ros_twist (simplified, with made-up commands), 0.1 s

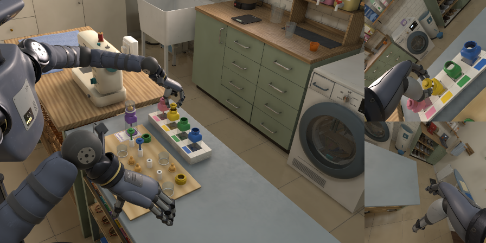R 474 -384 378, 0 0 -100, 100 0 0, 96, tips 15 -12 123, 21 106 124, 4 106 125, -13 107 122, -28 104 102. L 582 412 161, -1 -2 -100, -97 -26 1, 27, tips 15 -25 124, 24 -66 125, 6 -67 125, -10 -42 56, -22 -42 51. Base. Camera 507 -902 987, 7 82 -57, 100 -6 4

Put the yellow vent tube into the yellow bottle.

right_twist: {linear: {x: 0.000, y: 0.000, z: 0.000}, angular: {x: 0.00, y: 0.00, z: 0.00}}
right_gripper: {position: 0.096}
right_thumb: {thumb_x: 0.000, thumb_y: 0.000, thumb_z: 0.000}
right_index: {index_x: 0.000, index_y: 0.000, index_z: 0.000}
right_middle: {middle_x: 0.000, middle_y: 0.000, middle_z: 0.000}
right_ring: {ring_x: 0.000, ring_y: 0.000, ring_z: 0.000}
right_little: {little_x: 0.000, little_y: 0.000, little_z: 0.000}
left_twist: {linear: {x: -0.002, y: -0.002, z: -0.051}, angular: {x: 0.00, y: 0.00, z: 0.00}}
left_gripper: {position: 0.012}
left_thumb: {thumb_x: 0.000, thumb_y: 0.000, thumb_z: 0.000}
left_index: {index_x: 0.000, index_y: 0.000, index_z: 0.000}
left_middle: {middle_x: 0.000, middle_y: 0.000, middle_z: 0.000}
left_ring: {ring_x: 0.000, ring_y: 0.000, ring_z: 0.000}
left_little: {little_x: 0.000, little_y: 0.000, little_z: 0.000}
cmd_vel: {linear: {x: 0.000, y: 0.000}, angular: {z: 0.00}}
